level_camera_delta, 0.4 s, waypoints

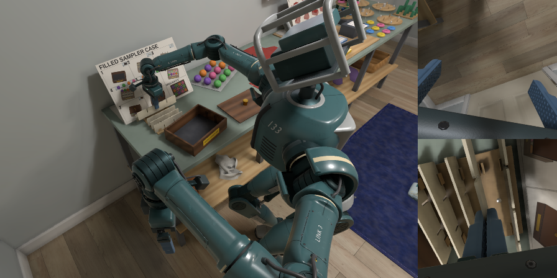R -285 767 998, -1 100 0, -64 -1 77, 2. L -113 573 290, 0 100 0, 6 0 -100, 110. Base. Camera 842, -3 71 70, 100 4 0

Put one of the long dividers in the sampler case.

R555455466501493498498 L500500500 B500500500
